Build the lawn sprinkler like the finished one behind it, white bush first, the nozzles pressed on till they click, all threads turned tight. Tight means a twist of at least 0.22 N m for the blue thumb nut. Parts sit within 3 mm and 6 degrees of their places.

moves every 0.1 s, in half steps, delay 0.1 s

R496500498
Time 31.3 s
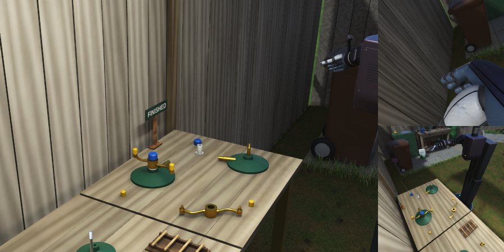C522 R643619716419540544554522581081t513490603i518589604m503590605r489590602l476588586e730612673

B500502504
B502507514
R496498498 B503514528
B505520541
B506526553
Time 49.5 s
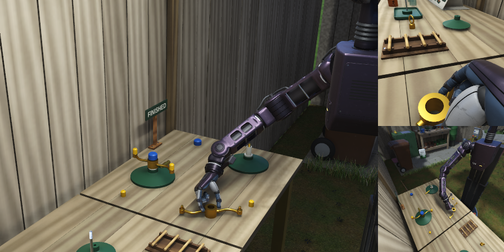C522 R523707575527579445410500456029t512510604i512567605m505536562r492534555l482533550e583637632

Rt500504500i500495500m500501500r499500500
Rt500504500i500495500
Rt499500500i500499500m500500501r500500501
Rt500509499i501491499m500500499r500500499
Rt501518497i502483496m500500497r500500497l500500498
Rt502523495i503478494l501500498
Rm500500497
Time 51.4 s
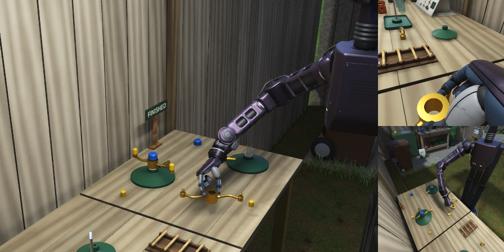C522 R524693580520580443406500467022t512515604i514561605m505538553r492535548l482534544e585626646

R523454537496524498500e518440546
R522468532496522498500e554494535
R521476529499520497500t505523494i502477493r500501499l500501499
R521476534500520500500
R524474544500526500500
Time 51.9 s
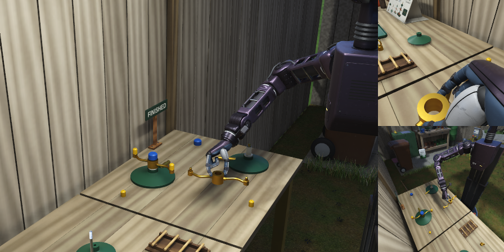C522 R529682591508579439401501487022t512515604i513561605m505538553r492535547l482535543e594616658

R529472556500534500500
R531474564500538500500
R533476565500540500500
R534480564500540500500t501523494
R532482563500538500500
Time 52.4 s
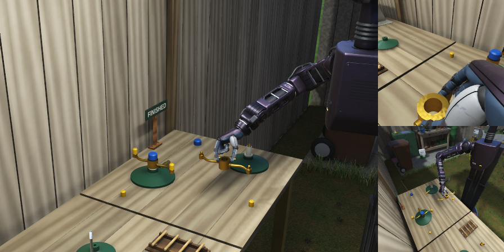C522 R536676606490579439401501517022t515515605i512561605m505538553r492536547l481535543e616619663

R531486562500538500500
R531488562500538500500
R532492563500538500500
R532494563500538500500e546474507
R531496560500538500500
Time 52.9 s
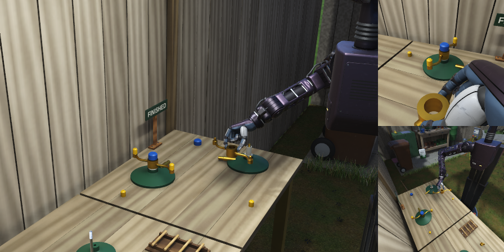C522 R543673623471579446413501549022t514515605i512561605m505538553r492536547l481535543e633616664

R532496563500540500500
R531498564501540498500t500523494
R533500565501538498500
R534502568500540500500
R535504571500540500500
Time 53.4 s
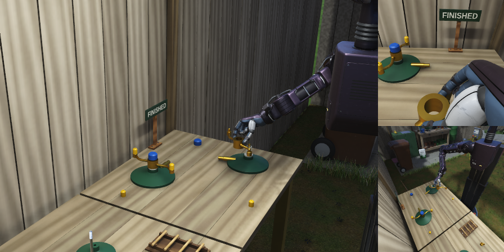C522 R551672640455579459434501575022t512515604i512561605m505538553r492536547l481535543e642609666

R536508573500538500500
R536512576501538498500t503522495i503478494e502466508
R538514577501536498500
R538518577500534500500
R531524562500526500500t503520496i503480495
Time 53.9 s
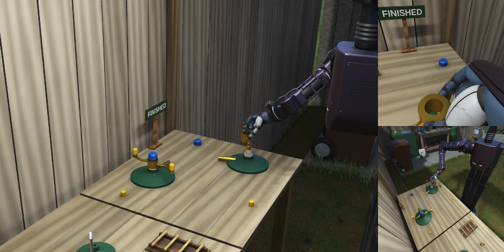C522 R560675660444579476463501593022t512515604i512561605m505538553r492536547l481535543e644601667

R519528540501518498500t503518496i503482495
R508520518501510498500t503517496i503483496
Rt502516496i502484496
R501500498t502518496i503482495
Rt502522495i503478494
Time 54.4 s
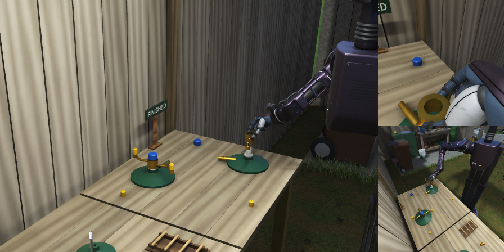C522 R565680670441579485476501597022t512515605i512562605m505538553r492536547l481535543e646602667

Rt502523494i503477493
R499500497501500503500i503477493
R499508497502500505500t503523494
R501516498502500508500
R501520498e518536483
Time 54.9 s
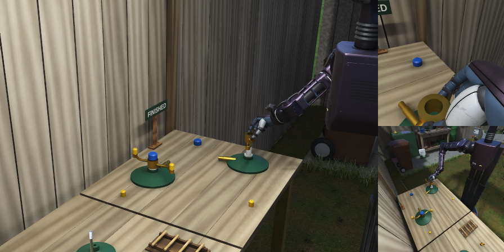C522 R565681670440579485476501597022t512515604i512561605m505538553r492536547l481535543e646604666

R501518498e516534483
R499516497t502522495i503478494e512528486
R499516497e509526487
R499516497t502520495i503480494e510526485
R499518497t502518496i503482495e508528484
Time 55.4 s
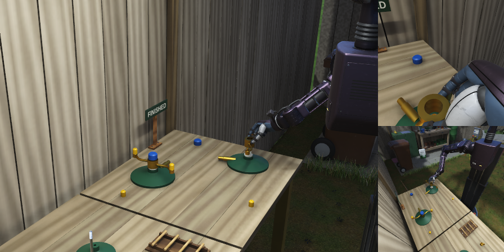C522 R565686670438577486476499597022t512515605i512561605m505538553r492536547l481535543e650612662

R498520499t502516497i503484496e509530482
R498522499e508532481
R501524498t502518496i503483496e506532480
R501524498t502522495i503480494e505528482
R499520497t502523494i503478493
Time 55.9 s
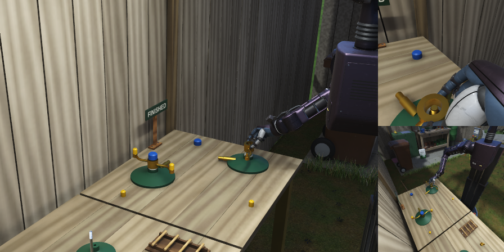C522 R565692670438577486476499597022t513515605i513561605m505538553r492536547l481535543e652620657

R498514499
R496508498t501524494
Rt502524494
hold
hold
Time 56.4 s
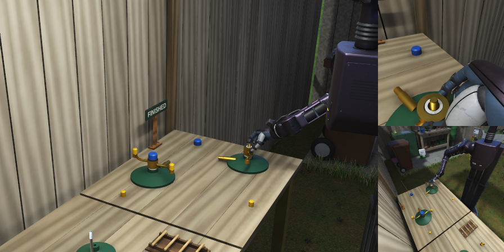C522 R565695670438577486476499597022t512515604i513561605m505538553r492536547l481535543e652623655

R499496497t502513497i501487497
R499494497t500501500i500499500e505500498
R498494499t500498500i500502500e507502495
R498490499t500496500i500504500e506500497
R501474498t501492500i501509500m500499502r500500501l500500501e507482508
R501458498t501490500i500512500m500499505r500499503l500499503
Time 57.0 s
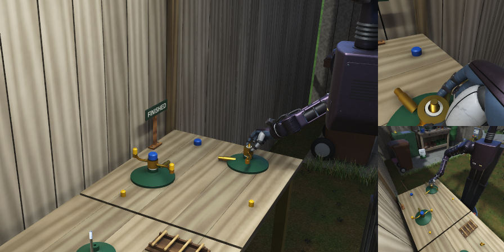C522 R565694670438577486476499597026t512512605i513563605m505538553r492536547l481535543e653623655

R498452499t501493500i500509500m500498506r500498506l501498505
R498456499t500497500i499504500m500499506l500499503
R498472499m500500505l501499504
Rt500501500r500500502l501499502
R499498497r500500502l501499502
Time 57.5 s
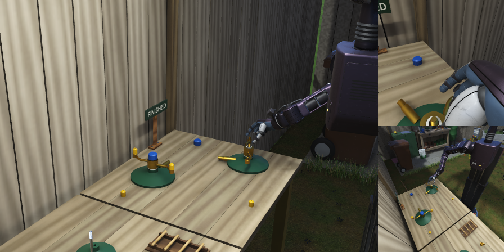C522 R565684670438577486476499597040t512503605i513575606m505536561r492534553l482534547e654615659

R499500497l500500501
Rr500500502l500500501
Rt500499500i500501500m500500501r500500501
Rt500496500i502504500m499501510
Rt500491500i504510500m499508527
Rt500488499i506512499m499532539
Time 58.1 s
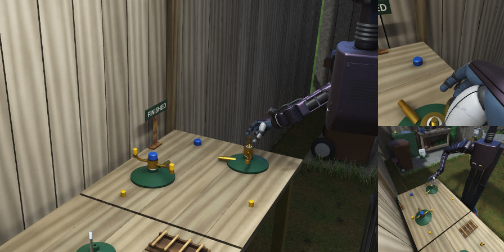C522 R565684670438577486476499597042t513502605i514577606m505536568r492533555l482533550e654615659

Rt500489498i505509498m501551531
Rt500494499
Rm501525502
hold
hold
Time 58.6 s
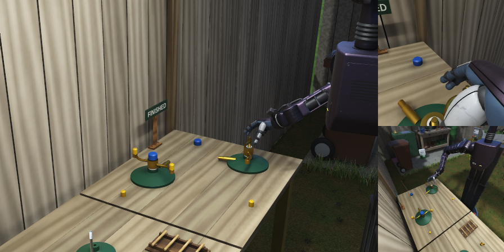C522 R565684670438577486476499597081t512490603i519589604m505588605r492533555l482533550e654615659

hold
R501476498t500511501i501483501m500488500e503480506
R501454494501498498500e508464511
R480454469506486497500t500514501i500486501m500488500e494470515
R459470444510474494500t500512500i500487500m500488500
R453484432514468491500t500512500i500494500m500488500
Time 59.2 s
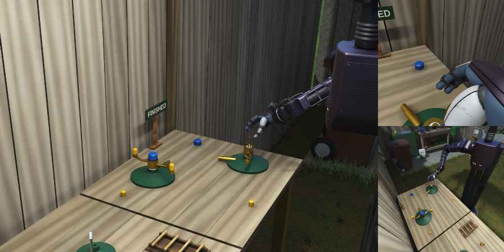C522 R565677668440578484473498596061t513501605i520572605m505577605r492533555l482533550e654610661

R460494426515466492500t500511500i500495500m500488500
R471500428515464492500t500503500i500498500m500499500
R478504431514462491500t501509499i499493499m500497499r500501499l500500499
R482506436515464490500t500501500i500499500m500498500r500501500l500500501
R482506436515464492500t500509499i500496500m500492499r500500499l500500499
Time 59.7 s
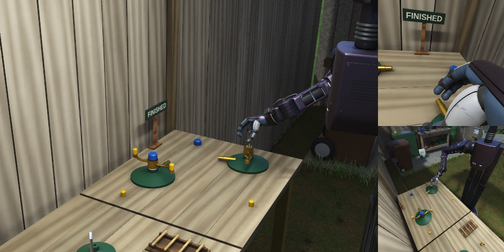C522 R556676650451585478445489583037t513514605i520563605m505566605r492534555l482533550e648614662

R484508437515464492500t500499500i500501500m500498500r500500501l500500501
R487510439514464491500t500499500i500501500
R489508440515464490500
R491510441515464490500
R491512441515464492500
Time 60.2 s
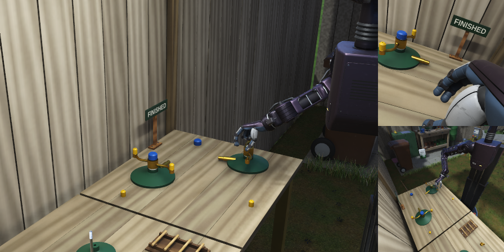C522 R553679635466591477421485560033t513517604i520562605m505562605r492534556l482533550e643620661

R494512440515464492500
R494512440514464491500
R495514441515464490500e466512500
R498516440515464490500
R500518436515462492500
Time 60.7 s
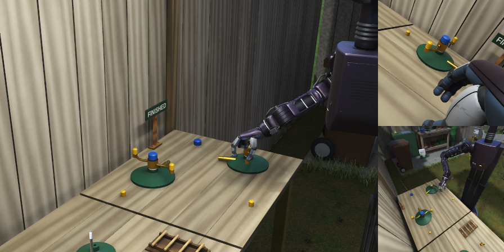C522 R552682620480596481406486530033t513517604i520563605m505562605r492534556l482533550e636625660

R503520436515462492500
R505520435514464491500
R509522432515464490500
R513528432515464490500
R521534432515464492500
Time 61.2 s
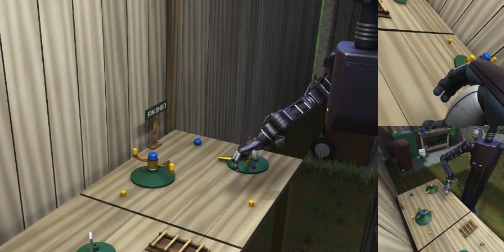C522 R553687604492599490400492496033t513517604i520563605m505562605r492534556l482533550e627631656

R528538435514468491500
R525542452510474494500
R518544471507484495500
R509530487504492497500
hold
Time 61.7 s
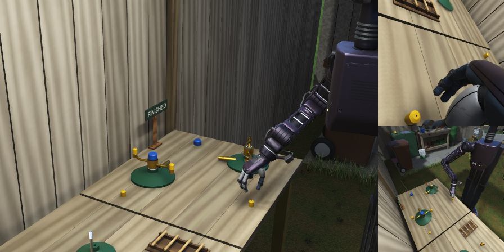C522 R559698591500600500404500471033t513517604i520563605m505562605r492534556l482533550e622638650

hold
hold
hold
R498514499
R500528500
R500536500
